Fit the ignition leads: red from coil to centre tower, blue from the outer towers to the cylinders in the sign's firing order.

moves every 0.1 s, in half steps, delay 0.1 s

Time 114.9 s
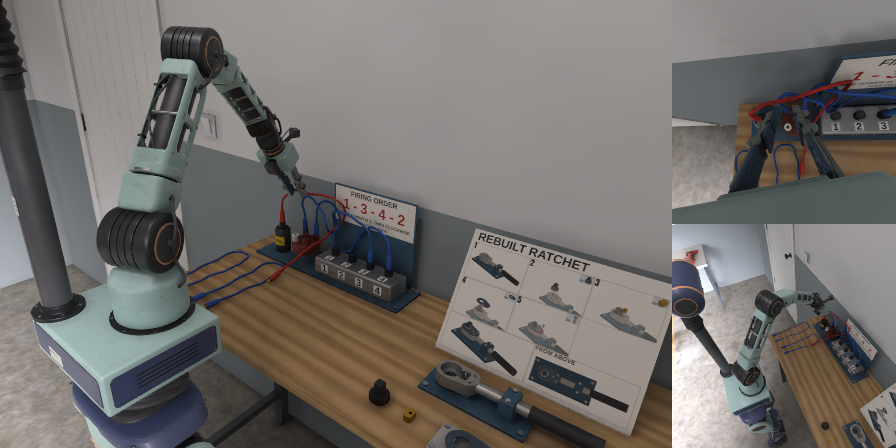C523 R471621597528582550588498453029e432518490

hold
R500500500
R501502498
R498506495496500503500
R496514489492500507500
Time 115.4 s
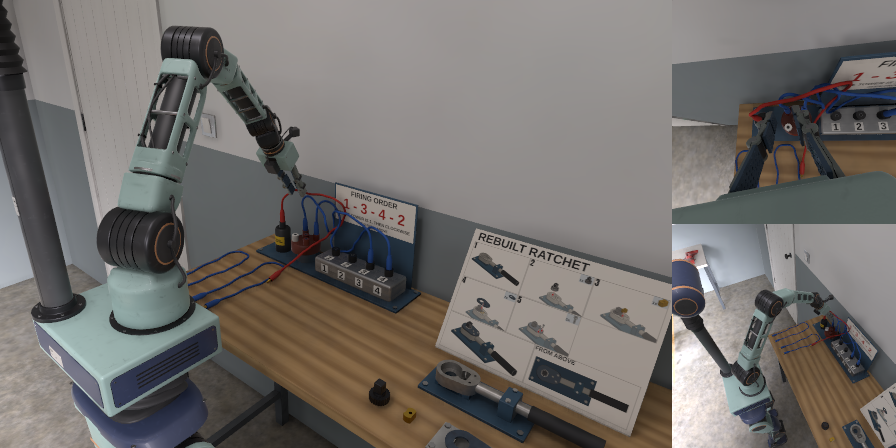C523 R470621597528582550589498454029e432517490

R494528475486502516500
R489540462478502523504
R486546449473502529500
R482550439470502535510
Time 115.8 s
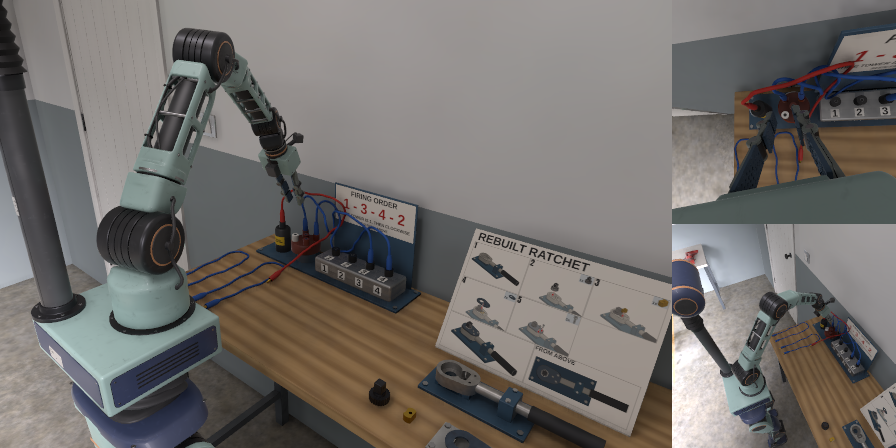C523 R469627592519590540588503453029e439519490

R481550432468504536500
R480546431469504534506
R480544435468502536500
R483540443470502537504
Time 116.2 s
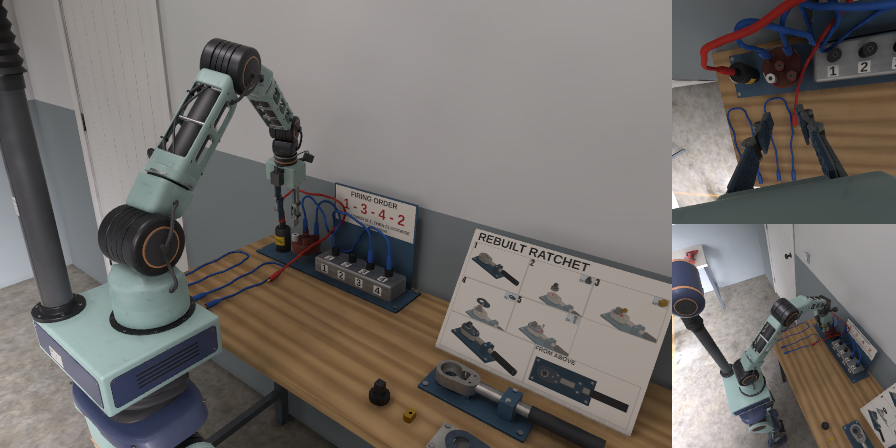C523 R465637577495598518584514448045e451525491

R485536451470502537500
R487532461470502537500
R490532473472502531500
R493536486476502527500
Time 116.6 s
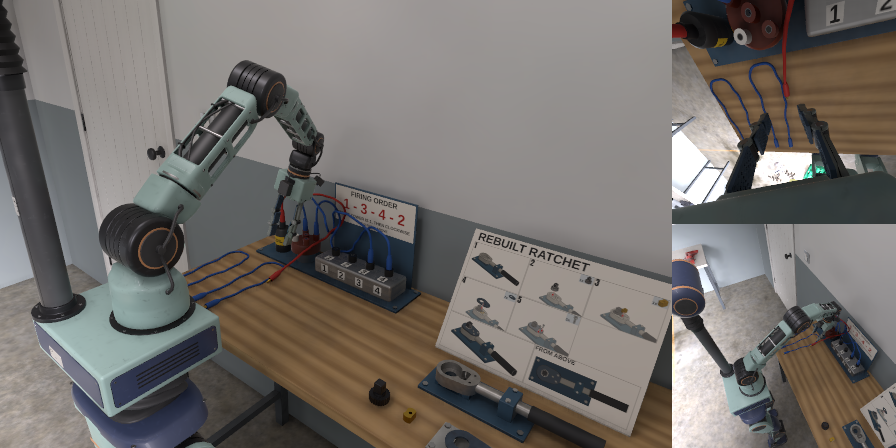C523 R461645566468595496578524443049e462537496

R494540495484500519500
R495540502490500511500
R496532505
R498522504499500502500
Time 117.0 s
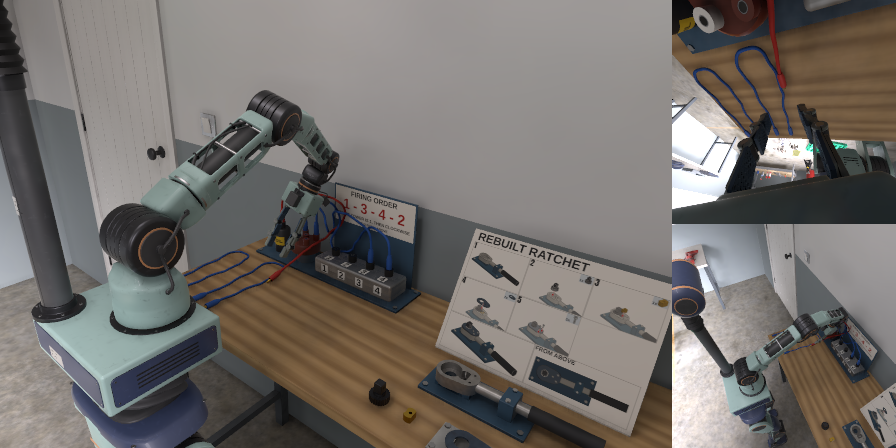C523 R460653565454587484574528439049e467551503

R499512502500500500500
hold
hold
hold
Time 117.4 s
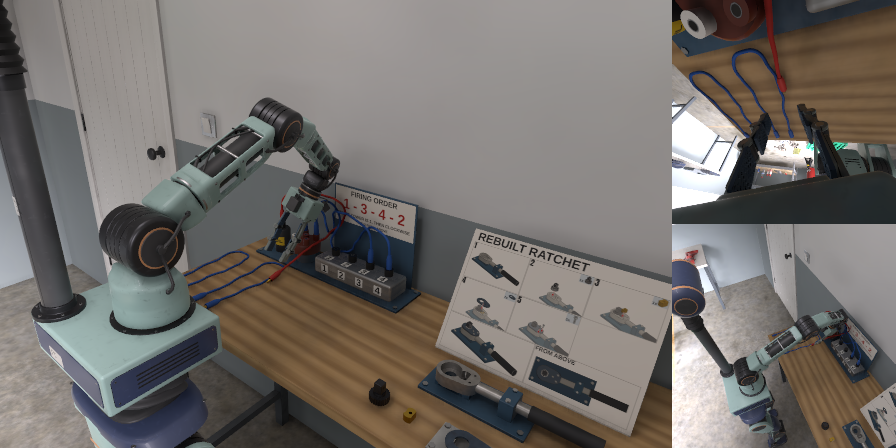C523 R459657565453587483574528439049e468554504

R499508502502500501497
R498520504502500501490
R496536505503498504500
R494548508505496504496
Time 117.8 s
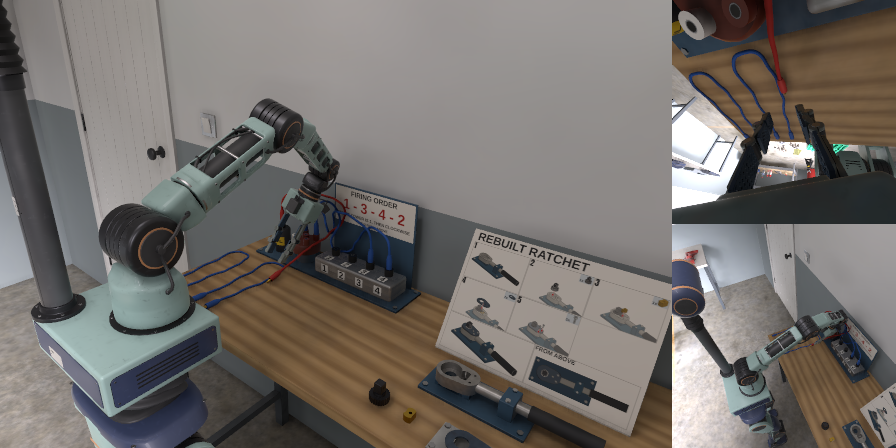C523 R459659566453587484574528439038e468555505

R496548509
R496544509504500502500
R497538507
R499530506502500501500
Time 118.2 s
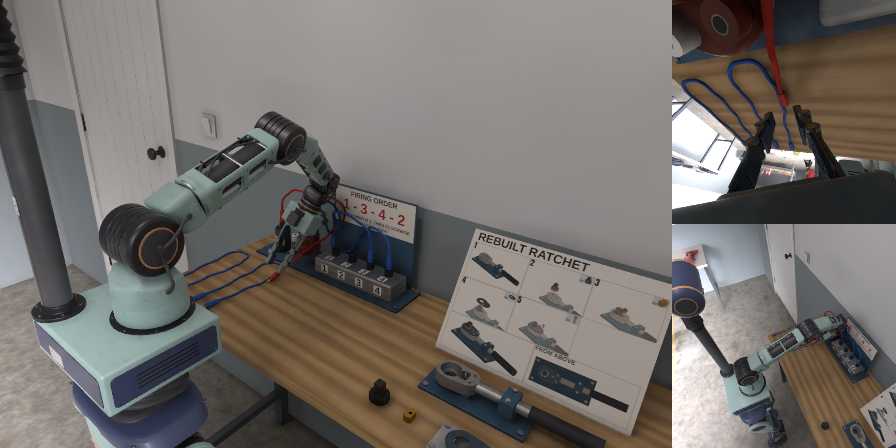C523 R458669568451586485574532441034e470562507

R499522506
R500516504
R501510503
hold
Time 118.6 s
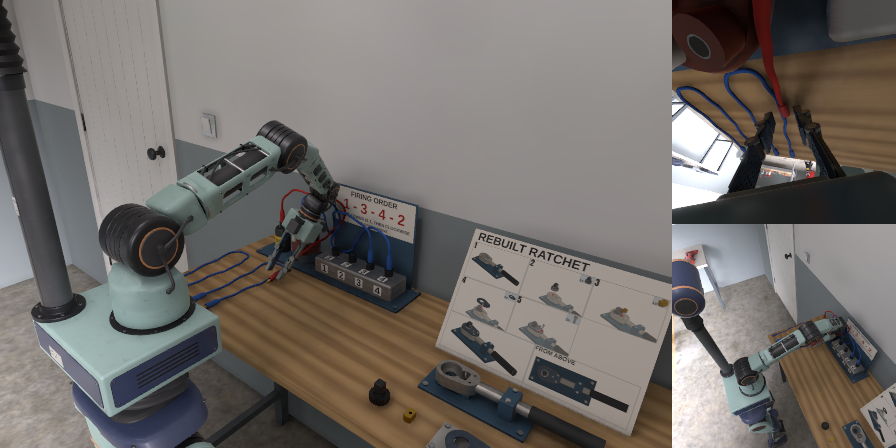C523 R458674569451586485574533441034e470567509

hold
R500500500500500500466
hold
hold
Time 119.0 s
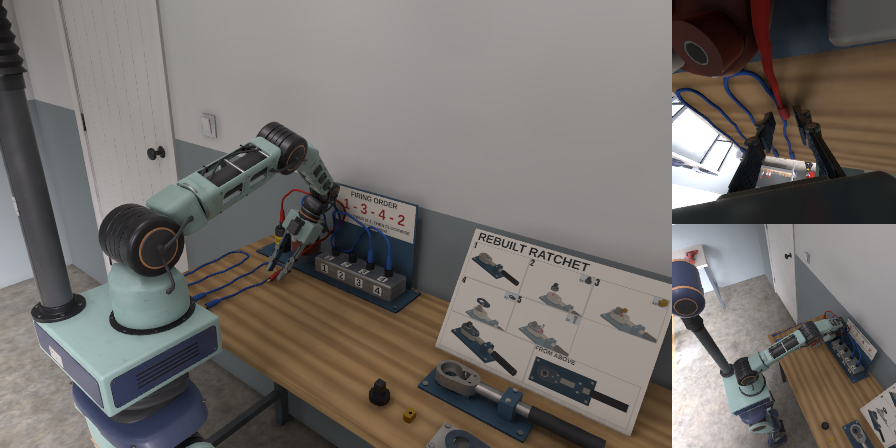C523 R458675569451586486574533441031e470568509

hold
hold
hold
hold
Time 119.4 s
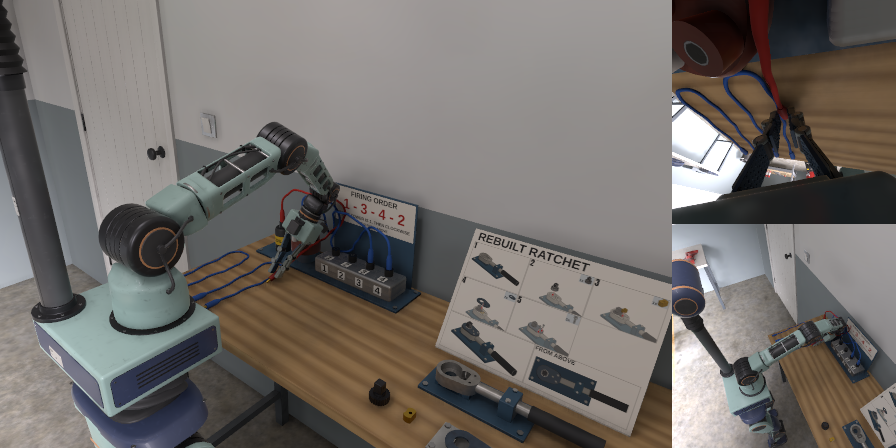C523 R458675569451586486574533441014e470568509

hold
R500494500
R500484500
R500468500
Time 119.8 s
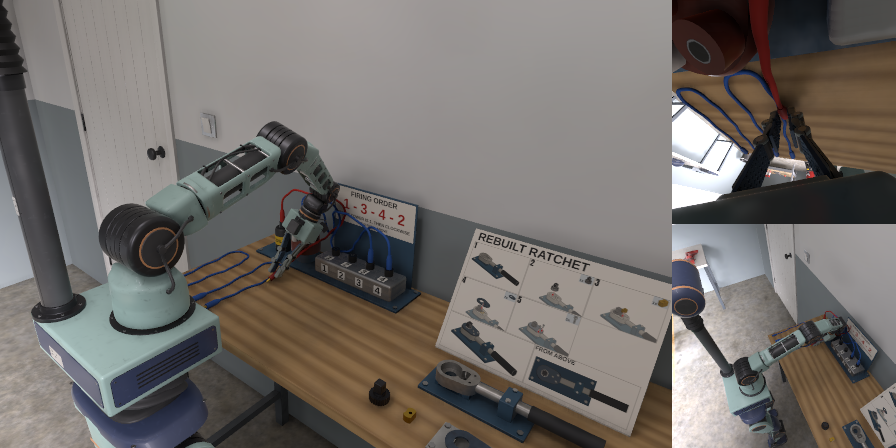C523 R458674569451586486574533441014e470567509

R502454501501500498500
R502444501505500494500
R503440504510500489500
R506444507515502478500
